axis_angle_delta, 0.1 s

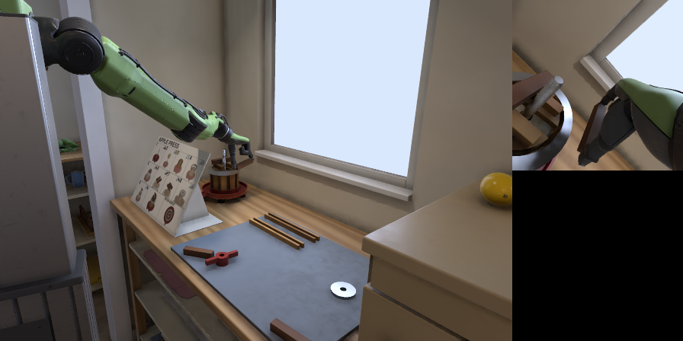R 454 -700 167, -13 -23 -97, 36 -92 17, 61, tips 15 -5 125, 15 97 126, 6 45 63, -10 43 56. Camera -799 -211 529, 88 -38 -28, -40 -92 0

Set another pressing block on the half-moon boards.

position: 3.3 3.2 2.5; rotation: 0.77 -0.02 -0.64 9.4; gripper: 4.5; thumb: 0.0 1.3 0.2; index: 0.1 -1.3 0.2; middle: 0.0 0.0 0.0; ring: 0.0 0.0 0.0
